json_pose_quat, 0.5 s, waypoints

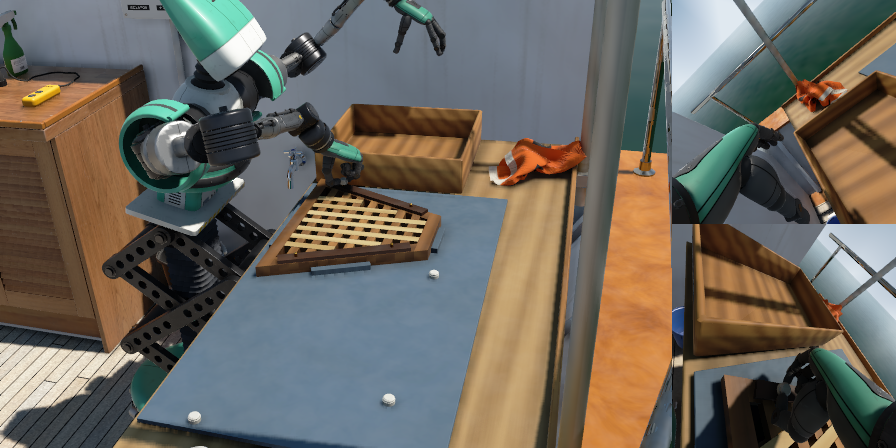R 382 48 895, 0 1 -100, 69 72 0, 7, tips 18 32 106, 18 62 107, 6 45 65, -10 42 57, -21 41 52. L 462 473 1101, 0 0 -100, -100 0 0, 96, tips 15 12 123, 21 -106 124, 4 -106 125, -12 -107 122, -28 -104 102. Base. Camera 923 -1483 1677, -31 82 -48, 95 32 -6
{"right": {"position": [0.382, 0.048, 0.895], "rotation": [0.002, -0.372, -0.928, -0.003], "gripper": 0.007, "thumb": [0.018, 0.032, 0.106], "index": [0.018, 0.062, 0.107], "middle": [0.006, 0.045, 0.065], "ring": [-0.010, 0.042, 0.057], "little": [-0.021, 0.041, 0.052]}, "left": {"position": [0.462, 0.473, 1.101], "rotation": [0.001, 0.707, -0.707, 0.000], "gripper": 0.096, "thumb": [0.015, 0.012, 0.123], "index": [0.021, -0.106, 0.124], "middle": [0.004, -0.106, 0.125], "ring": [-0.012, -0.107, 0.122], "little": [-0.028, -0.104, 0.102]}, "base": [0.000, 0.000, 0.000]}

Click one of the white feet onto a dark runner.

{"right": {"position": [0.382, 0.048, 0.892], "rotation": [0.002, -0.371, -0.929, 0.003], "gripper": 0.000, "thumb": [0.018, 0.034, 0.105], "index": [0.019, 0.057, 0.105], "ring": [-0.010, 0.041, 0.058]}}
